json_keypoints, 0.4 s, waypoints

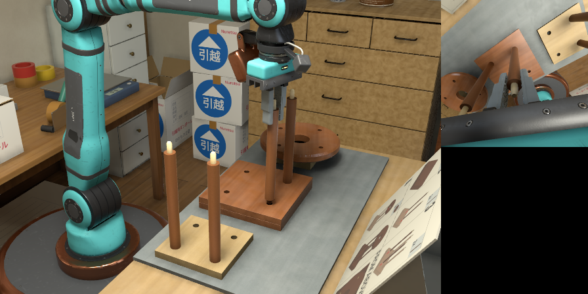R 678 24 250, 0 0 -100, -17 -99 0, 21. Camera 1195 -793 659, -56 70 -45, 78 62 -1
{"arm": {"points": [678.2, 24.6, 369.5, 681.4, 44.6, 249.5, 674.4, 4.3, 249.6]}}

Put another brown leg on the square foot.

{"arm": {"points": [676.8, 23.3, 362.3, 680.1, 32.8, 242.3, 672.7, 14.0, 242.3]}}
